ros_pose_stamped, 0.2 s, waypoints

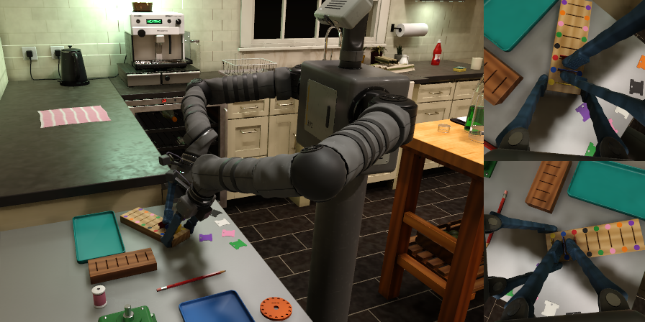R 549 33 898, 41 29 -87, 58 -81 0, 8. L 536 63 874, 29 -41 -87, -81 -58 0, 71. Camera 681 1078 1493, -28 -89 -37, -96 30 2
right_pose: {position: {x: 0.5494, y: 0.0325, z: 0.8980}, orientation: {x: -0.920, y: -0.294, z: -0.245, w: 0.078}}
right_gripper: {position: 0.0078}
left_pose: {position: {x: 0.5357, y: 0.0625, z: 0.8741}, orientation: {x: 0.860, y: -0.440, z: 0.230, w: 0.119}}
left_gripper: {position: 0.0714}

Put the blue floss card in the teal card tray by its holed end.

right_pose: {position: {x: 0.5522, y: 0.0338, z: 0.8925}, orientation: {x: -0.921, y: -0.294, z: -0.243, w: 0.079}}
right_gripper: {position: 0.0089}
left_pose: {position: {x: 0.5360, y: 0.0624, z: 0.8744}, orientation: {x: 0.861, y: -0.437, z: 0.229, w: 0.120}}
left_gripper: {position: 0.0362}
